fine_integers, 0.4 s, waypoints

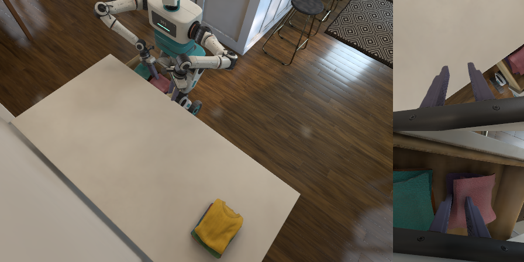R 275 20 732, 1 47 -88, 3 88 47, 27. L 486 363 1031, 17 -14 -98, -48 -88 4, 40. Base. Camera 1099 901 2128, -42 -23 -88, -62 78 9
27509,1968,73196,444,30404,7621,2690,48633,36277,103110,29369,-7466,3058,3975,0,0,0

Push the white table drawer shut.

27659,-156,76783,418,30868,5536,2689,48630,36301,103102,29367,-7463,3059,3975,-2,-1,0
